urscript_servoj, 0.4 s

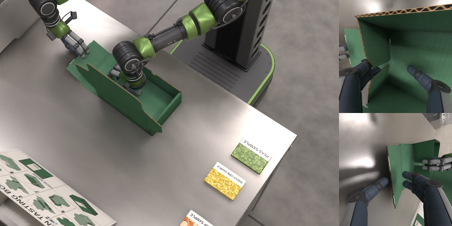R joints 19 22 65 11 -90 -107, 571 -260 33, 3 78 -63, 3 63 78, 30, tips 0 -24 146, 12 23 146, -12 23 146. L joints -26 29 59 -11 -93 -66, 580 -69 34, -1 -47 -88, 4 88 -47, 57, tips 0 34 144, 12 -40 147, -12 -41 147. Torso joints 780. Base. Camera 1179 577 1752, -32 -24 -92, -58 81 -1
servoj([0.3352, 0.3766, 1.1334, 0.1876, -1.5669, -1.8709]) # right
rq_move(195) # right
set_thumb([0.000, -0.024, 0.146]) # right
set_index([0.012, 0.023, 0.146]) # right
set_middle([-0.012, 0.023, 0.146]) # right
servoj([-0.4576, 0.5062, 1.0347, -0.1901, -1.6187, -1.1533]) # left
rq_move(139) # left
set_thumb([0.000, 0.034, 0.144]) # left
set_index([0.012, -0.040, 0.147]) # left
set_middle([-0.012, -0.041, 0.147]) # left
set_torso([0.780])
set_base([0.000, 0.000, 0.0000])

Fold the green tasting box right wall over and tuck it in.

servoj([0.2709, 0.3371, 1.3598, 0.2024, -1.7407, -1.7701]) # right
set_index([0.012, 0.023, 0.147]) # right
set_middle([-0.012, 0.023, 0.147]) # right
servoj([-0.4558, 0.5043, 1.0159, -0.1745, -1.5974, -1.1528]) # left
rq_move(131) # left
set_thumb([0.000, 0.039, 0.145]) # left
set_index([0.012, -0.039, 0.147]) # left
set_middle([-0.012, -0.039, 0.147]) # left
set_base([0.000, 0.000, 0.0007])
